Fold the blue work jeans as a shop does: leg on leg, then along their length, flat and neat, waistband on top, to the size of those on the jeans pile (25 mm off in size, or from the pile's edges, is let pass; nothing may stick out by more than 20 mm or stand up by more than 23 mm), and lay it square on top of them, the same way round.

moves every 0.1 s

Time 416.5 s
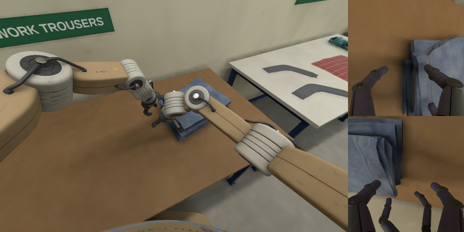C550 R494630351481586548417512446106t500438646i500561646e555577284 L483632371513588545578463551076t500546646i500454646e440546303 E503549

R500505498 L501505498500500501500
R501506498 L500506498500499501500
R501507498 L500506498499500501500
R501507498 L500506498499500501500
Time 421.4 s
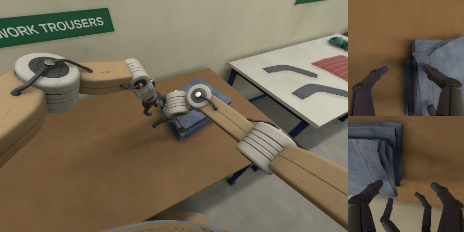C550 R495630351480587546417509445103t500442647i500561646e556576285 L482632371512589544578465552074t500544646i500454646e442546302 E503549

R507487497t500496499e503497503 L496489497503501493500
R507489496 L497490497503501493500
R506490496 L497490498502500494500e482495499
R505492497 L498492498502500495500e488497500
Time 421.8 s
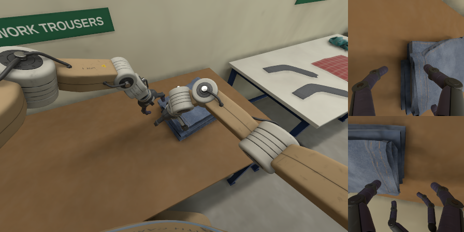C550 R497626350480587546417509445106t500439646i500561646e558576285 L481628371519586547575456550075t500546646i500454646e432543303 E503549

R504495498 L500495498e493501499
Le499502499
L500499499500500499500
hold
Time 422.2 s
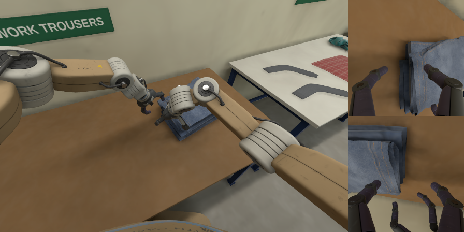C550 R498625350480587545417509446106t500439646i500561646e558576285 L481627371522585548574453549075t500546646i500454646e429543303 E503549

R501498498
hold
R502498498 Lt500501500i500499500
R505495498501500499500 L500496497501501499500
R509492498502500498500t500499500i500501500 L499493496503501497500t500502500i500498500
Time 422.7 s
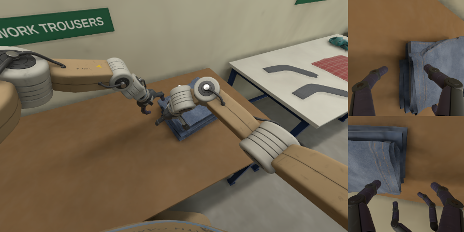C550 R498625350480587546417510445106t500439646i500561646e558577285 L481627371523585548573453549076t500546646i500454646e428543303 E503549

R512490498501500498500 L499491497t500502500
R515489499t500498500i500502500 L498491497t500503500i500497500
R517488499499500499500 L498490496i500498500
R519488499t500498500i500502500 L498489495t500503500i500497500
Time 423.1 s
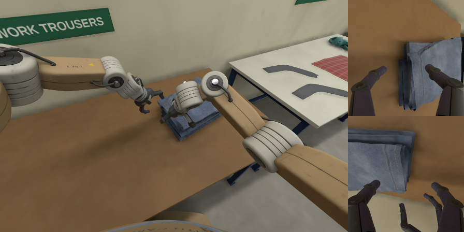C550 R505621350482587546417512446109t500437646i500563647e560577286 L480624370525583550573450547081t500549646i500451646e424541302 E503549

R521487500499500499500 L498488494501499500500
R521487500 L498489494
R513491499499500499500e508487508 L499492496
Re511481511
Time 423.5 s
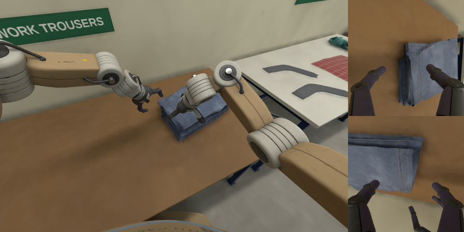C550 R512616351483587546417512445112t500435646i500564647e563574288 L479620368525583551572449547085t500551646i500449646e422538302 E503549

Re513478512
Re513477511
Re511476510
Re509477508
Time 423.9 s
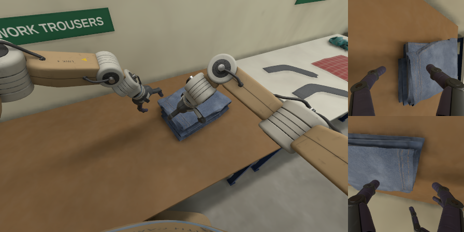C550 R512616351483587546417513446112t500435646i500564647e569564292 L479620368525583550572450548085t500551646i500449646e422538302 E503549

Re508476507
Re507474507
Re505472506
Re504466506
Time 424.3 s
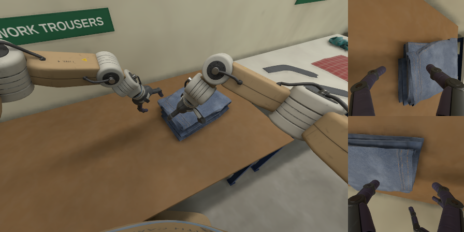C550 R512616350483588545417512445112t500435646i500564647e571554295 L479620368525583550572450547085t500551646i500449646e422538302 E503549

R503498499t500499500i500502500e503470504 Lt500503500i500497500
R511494500499499500500e507479502 L499495496
R522490501498499499500t500498500i500502500e516487501 L497490494
R528488501498500499500 L497486493501499500500t500503500i500497500e495490498
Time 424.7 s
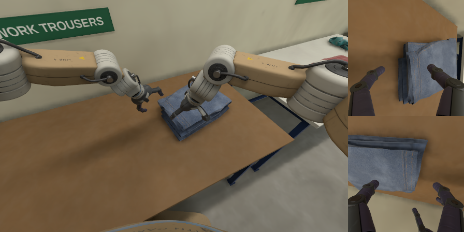C550 R517614351483588544418512445116t500434646i500566646e576544296 L479618367525583551572449547090t500554646i500447646e420537301 E503549

R531490502498500499500t500498500i500502500 L497487491
R532491503498500499500 L497487491t500504500i500496500
R534494503498500499500t500498500i500502500 L496488490500499500500t500502500
R534495504498499499500 L496488489t500504500i500495500
